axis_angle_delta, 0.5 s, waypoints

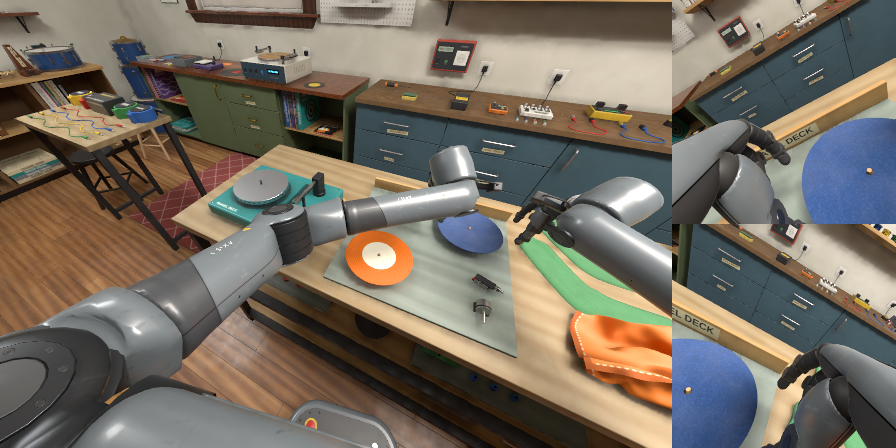R 622 -363 88, 8 12 -99, 94 -33 3, 42, tips 17 6 123, 27 86 125, 6 44 75, -13 40 67. L 666 -170 87, 1 -13 -99, -100 9 -3, 42, tips 16 -6 124, 27 -86 125, 6 -44 75, -13 -40 67. Base. Camera 126 16 516, 68 16 -72, 23 -97 0

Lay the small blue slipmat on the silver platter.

right position: 0.3 0.3 0.0; rotation: -0.70 0.71 -0.07 0.3; gripper: 4.2; thumb: 0.0 0.0 0.0; index: 0.0 0.0 0.0; middle: 0.0 0.0 0.0; ring: 0.0 0.0 0.0
left position: 0.3 0.3 -0.2; rotation: -0.17 0.35 -0.92 0.1; gripper: 4.2; thumb: 0.0 -0.1 0.0; index: 0.0 0.0 0.0; middle: 0.0 0.0 0.0; ring: 0.0 0.0 0.0
base: 0.1 0.0 0.4
